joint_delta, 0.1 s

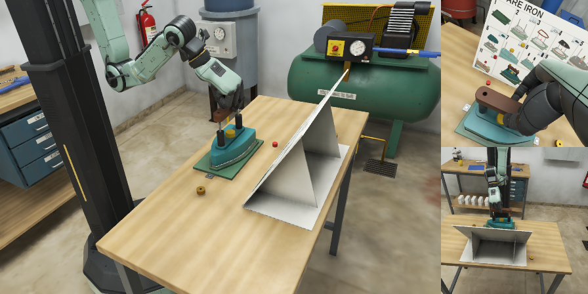R joints 25 2 124 15 -97 5, 507 -106 1003, -5 29 -96, 94 -32 -15, 13, tips 20 34 148, 21 78 150, 8 54 76, -14 51 68. Torso joints 758. Base. Camera 693 -1002 1433, -20 82 -54, 98 20 -7

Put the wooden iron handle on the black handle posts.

R500493493499515496487t502516496i503483495m500499501r500500500 B500500500
